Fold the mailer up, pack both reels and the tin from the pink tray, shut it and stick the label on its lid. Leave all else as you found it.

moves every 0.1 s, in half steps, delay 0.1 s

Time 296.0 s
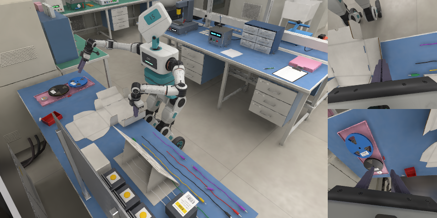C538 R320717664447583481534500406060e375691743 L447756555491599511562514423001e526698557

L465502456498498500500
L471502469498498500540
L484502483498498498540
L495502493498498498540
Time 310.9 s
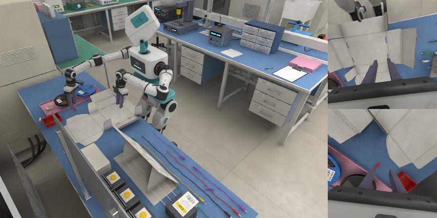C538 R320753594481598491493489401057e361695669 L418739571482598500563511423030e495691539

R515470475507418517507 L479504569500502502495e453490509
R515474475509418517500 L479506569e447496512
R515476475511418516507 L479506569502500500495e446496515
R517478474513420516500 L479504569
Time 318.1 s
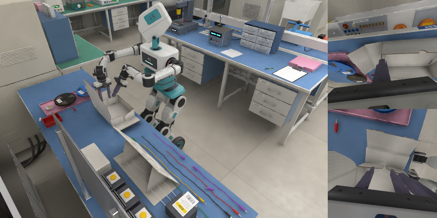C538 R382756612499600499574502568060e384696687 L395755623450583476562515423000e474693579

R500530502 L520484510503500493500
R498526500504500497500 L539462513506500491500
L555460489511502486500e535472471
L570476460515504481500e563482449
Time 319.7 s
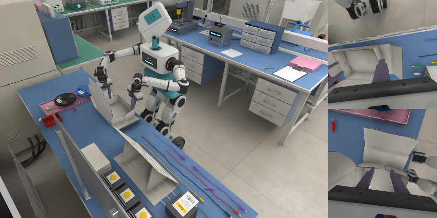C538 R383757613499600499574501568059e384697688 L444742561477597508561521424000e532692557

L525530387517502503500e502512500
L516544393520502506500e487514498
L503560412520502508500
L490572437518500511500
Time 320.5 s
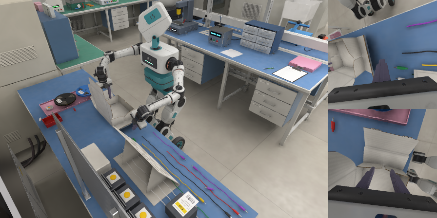C538 R383757613499600500574501568059e384697688 L446766532465587535554549432000e525705558

L492516500
L496508499500500500500
L498502498
hold
hold
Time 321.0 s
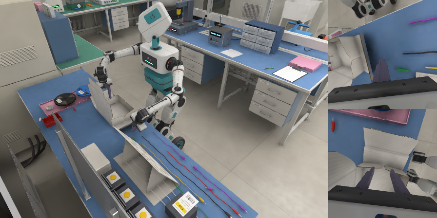C538 R383757613499600499574501568059e384697688 L445768532465586536554550433000e524706558

hold
L497504496
L495504497
L495504497
hold
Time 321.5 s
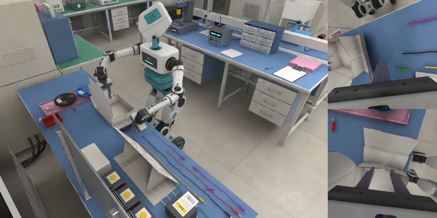C538 R383757613499600499574501568059e384697688 L445768532465587536554550433000e524706558

hold
hold
L475508519505500505500
L454514538512500510500
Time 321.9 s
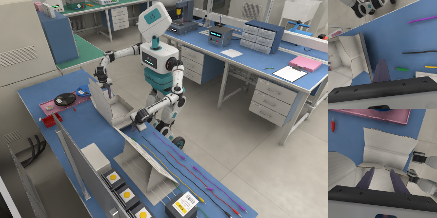C538 R383757613499600499574501568059e384697688 L444768532464586536554550433000e523706558

L446512545513500512500
L449502543508498511540e498508502
L454474534504494511540e512494498
L458448523503492514540
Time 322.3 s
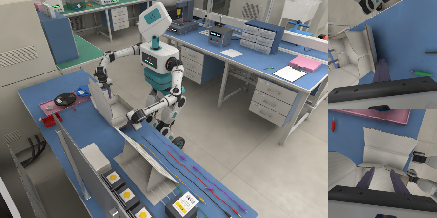C538 R383757613499600500574501568060e384697688 L432767542456580541550560438000e522708559

L458448516502490518540
L452462518498486521540
L454480515494482520538
R498526500 L452490518490480520500
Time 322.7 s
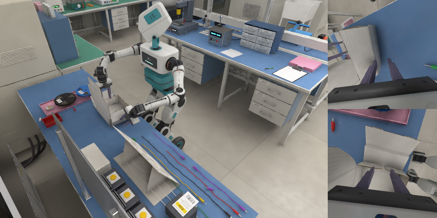C538 R383757613499600499574501567059e384697687 L424759546443574536547565441050e527708558

L445488529485478519500
L441488540483478516500
L447496541476480511500
L460504532467482507496e499474496
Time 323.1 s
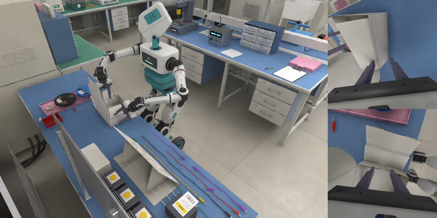C538 R383757612499600499574501568059e384697687 L413756552430569516549563440056e533708558

L473512528459484500500e485470495
L485518519454486495500
L492524510450488494500
L498532498441488491500
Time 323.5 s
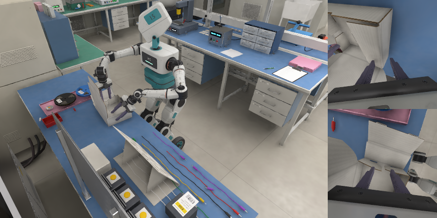C538 R383757612499600499574501568059e384697687 L408757558429568482556540427057e530704558

L500536492435486492500
L502536489440490494500
L504534487450494494500
L509530482470496494496
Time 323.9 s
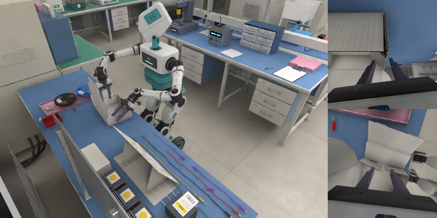C538 R383757612499600499574501568059e384697688 L408762558432554451561505421052e520712560

L512524479
L512520477497496496496
L512520479
L512518479497496494496
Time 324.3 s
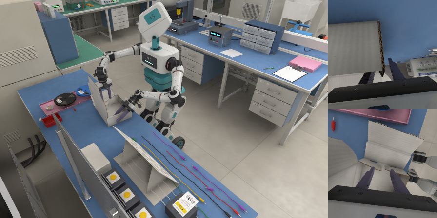C538 R383757612499600499573501568059e384697688 L409764557432552448561502421045e521714560

hold
L510516480499496494496
hold
L510514480499494494496
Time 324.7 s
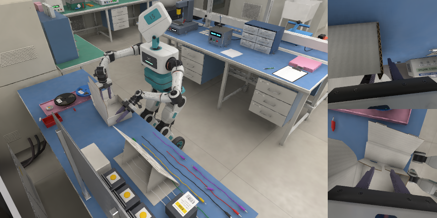C538 R383757612499600499573501568060e384697688 L409765557431552449561503421040e522714560

hold
L509512482497496494496
hold
L509512482497494494496
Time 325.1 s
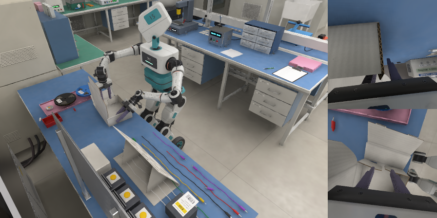C538 R383757612499600499573501568060e384697688 L409765556431552449561502421034e522714560

hold
L509512482499496494496
hold
L509512482497494494496
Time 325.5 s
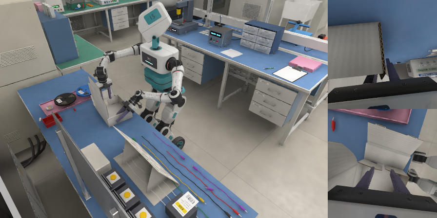C538 R383757612500600499573501568060e384697688 L409765556432552449561502421028e522714560

hold
L507510482497496496496
L507510482499496496500
L508510480499494494496
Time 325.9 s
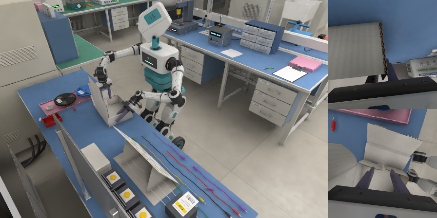C538 R383757612499600499573501568060e384697688 L409765557432552449561502421022e522714560

L505514483497498494486e498492498
L500522492497506496500
L494528501497508496500
L494538501499506494500
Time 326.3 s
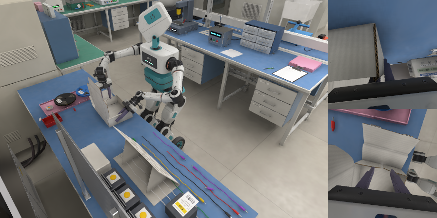C538 R383757612500600499574500568060e384697687 L410766556430552451558501419010e523713560

L494548501
L496556503
L496560503
L498558502
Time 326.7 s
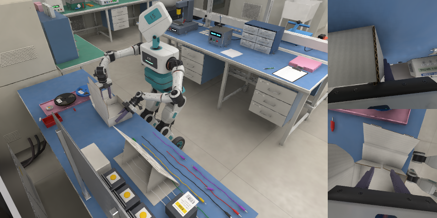C538 R383757613500600499574501568059e384697687 L409767556431552451558500418009e522714560

L496552503502504500503
hold
hold
hold
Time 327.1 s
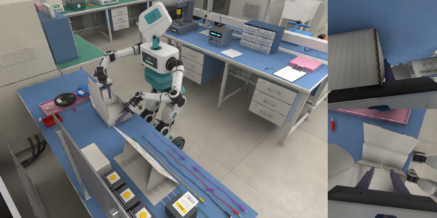C538 R383757613499600499574501568059e384697687 L409769557432556453557500418014e522713560

L495540497495502505500
hold
L495538497
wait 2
R497496505502500500496
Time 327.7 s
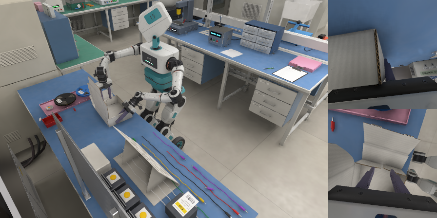C538 R383757613499600499574501568059e384697687 L409769557432556453557500418013e521713560

R494470511502502498500
R491446526500506498500
R486444543498514498496
R478464545497532494496e476482552
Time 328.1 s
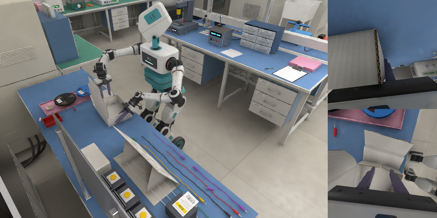C538 R382749618500600499576501565053e382694690 L409769557432557454556500417013e522713560

R473484538496548491496e479492549
R472494534496556491496e481502551
R472498534496556491496e483506550
R470498534496556491496e485506550
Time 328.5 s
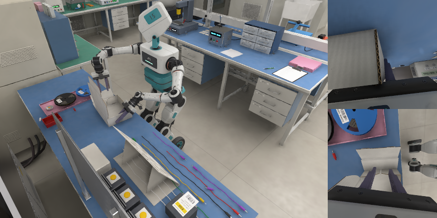C538 R376744628505600494596497529045e376693705 L409769558431557454556500417013e522713560

R470496534496556491496e488506551
R472496534496556491496e489506557
R470500534494556491496e491508557
R467506531496556489496e494508554
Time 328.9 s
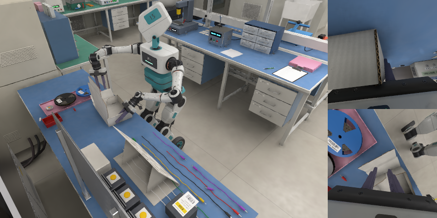C538 R371743635507599487599492491037e374694714 L409769558431557455555500417013e522713560

R467514529495556485496
R466520525495554483496
R466528523494552481496
R463534519492552479496
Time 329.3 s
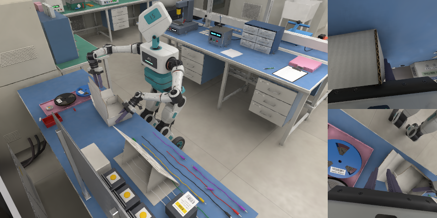C538 R364746642511597479585480452029e373696726 L409769558431557455555500417013e522713560

R463540518491550477496
R467548510489544478496
R474558503488534478496
R486576489484520481496
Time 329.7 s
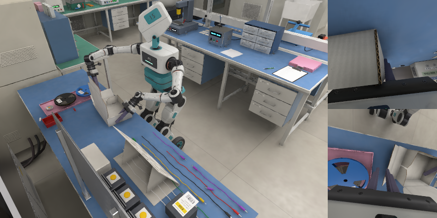C538 R357756646519592465556460427021e374704737 L409769558431557455555500417013e522713560

R497584474480508483496e508542511
R512564457481502485496e505534493
R523532442484500489496
R530512435486500493496
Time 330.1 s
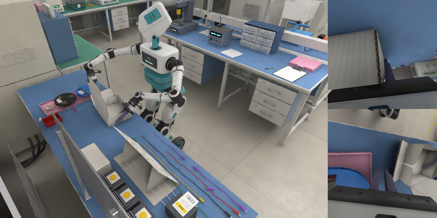C538 R358769639527584453548446431013e375711737 L409769558431557455555500417013e522713560

R528500437487502496540
R520474445488506500540
R511450453486508503540
R503448455485512505540
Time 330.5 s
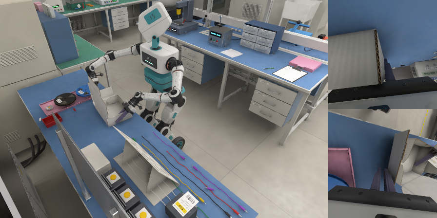C538 R364763626526578443545438436030e376714733 L409769558431557455555500417013e522713560

R499464453483514507527
R499480451482518512500
R502490449483520516500
R512490438485522519500e498496492
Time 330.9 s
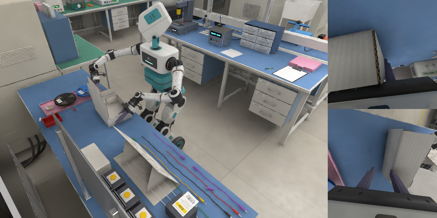C538 R365758617514572433543434438057e376714734 L409769557432557454556500417014e522713560

R523488428488522523500e496492470
R524494434495520527500
R535508442507516533496
R539524451517514546500
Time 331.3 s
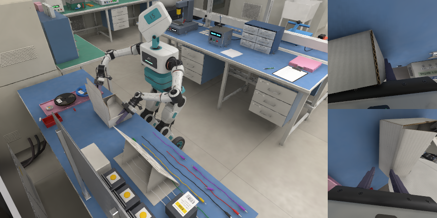C538 R365754606481569430546443432054e375712728 L410770554435557450560499420016e521713560

R542534455523512557496
R522538469527510564496 L488536513
R497536496527512564500e523510408
R498542500525506556496e524512424 L498536502
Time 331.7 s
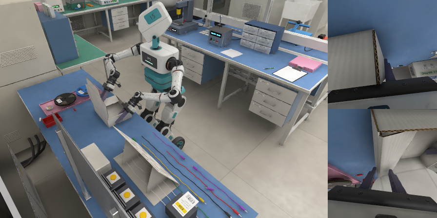C538 R371758601444562444557479420047e378714706 L409769556433557452558499418014e521713560

R494542503521504545500e522514447
R491538508513500524496
R489530514507500507500
R487526515504500501496
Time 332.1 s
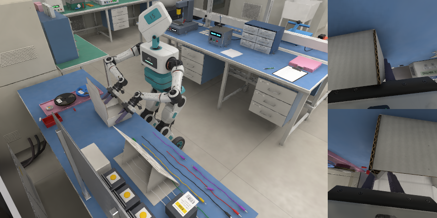C538 R370764602431552450558499419040e381716700 L408769557432557453556499417013e521713560

R488520511
R491514506504502499496
R493510504
R494506501502502500496
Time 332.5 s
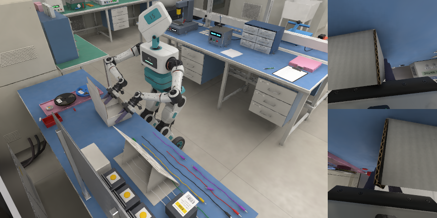C538 R370765603431553450558500419032e381717702 L408769557432557454556500417013e521713560

R494506501
R494504501502500500496 L505536495
R494506501502500500490
R494514501500502500490
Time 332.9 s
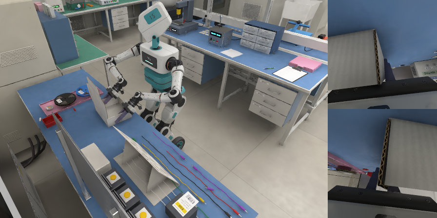C538 R369766604431553451558500418019e381717702 L408769557432557454556500417013e521713560

R494524503500500500490
R496530503
R500538498504500499497
R500546498
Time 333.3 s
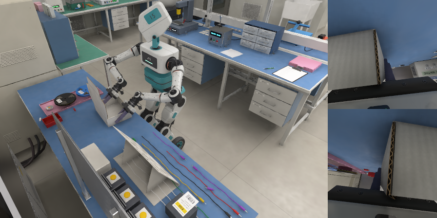C538 R368767605430552451557500418009e381718703 L408769557432557454556500417013e521713560

R500552498
R500554498
R500550498502500498503
R500548498500500500500
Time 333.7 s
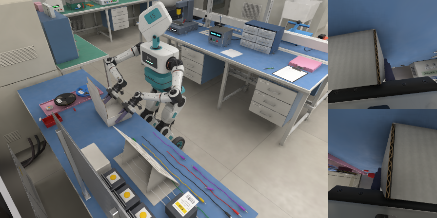C538 R368768605431554452557500418010e381718703 L408769557432557454556500417013e521713560

hold
hold
hold
hold
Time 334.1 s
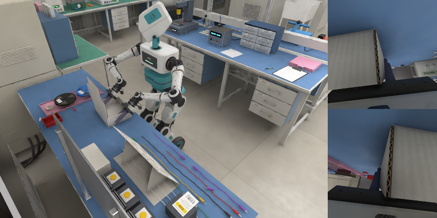C538 R369769605433557452558499419013e381718703 L408769557432557454556500417013e521713560

hold
hold
R493532497494502511519 L505536495495498507519
hold
hold
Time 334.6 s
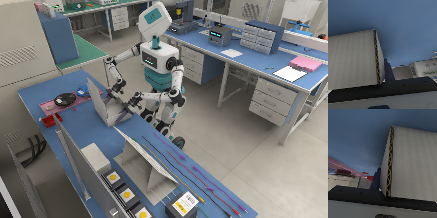C538 R369770605434558452558499419013e381718703 L408769557432557454556500417013e521713560

hold
hold
hold
R494512499 L505514493
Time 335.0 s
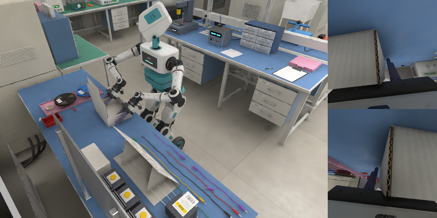C538 R369770605434558452558499419032e381718703 L408769557432557455556501417032e521713560

R494476499e497490496 L507476495
R499434506494502513503e492474500 L513434495490498510503
R511402516e489462504 L523402502
R510408539504498509506e485456517 L533408510500498500505
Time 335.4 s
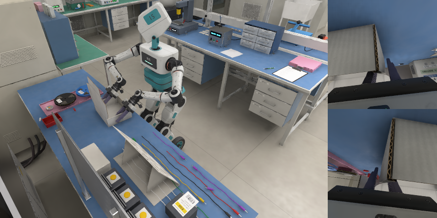C538 R369760606432555452558500418032e379713704 L410760558431555453556500417032e525708558

R496428562515496513500e481454536 L537430511508496488500
R478444584526494517503e478450555 L539450513514494479506
R464456605537490521500e481450571 L544464518517492474500
R460472608543490522500e483454579 L547472519521492471500
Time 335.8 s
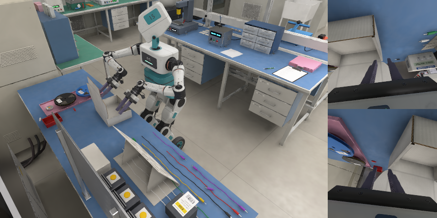C538 R367745621428554456561517422041e374702716 L419746561438565456559501419038e528698557

R462488599545490522500e492462563 L547474519522492469500
R467506582547488521500e497470545 L547472519524492467500
R472522567551488521500 L547472521524494467500
R478532555553488518503 L536476517518496476500
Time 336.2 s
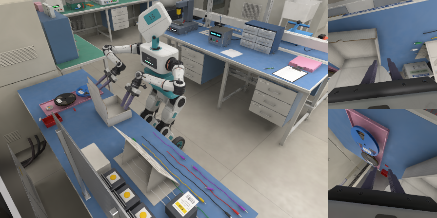C538 R359743641423554468561551440041e373695727 L429739565456583465563501423038e525690557

R481534551552486514500 L518490509510498488500
R483534550551486512500
R486534554553488512500
R488534553553488510500e501490494
